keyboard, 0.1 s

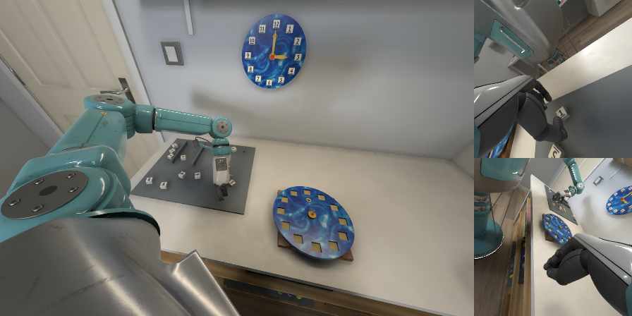R 475 359 3, 0 100 0, -68 0 73, 0, tips 11 43 122, 22 48 125, 3 51 126. L -56 460 346, 0 100 0, -15 0 99, 23, tips 16 -20 107, 17 -73 107, 7 -43 74. Base. Head 47 41. Camera 502, 0 66 76, 100 0 0

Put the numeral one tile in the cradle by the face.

L> d1 f5 x4 thumb 1 -5 0 index 1 5 1
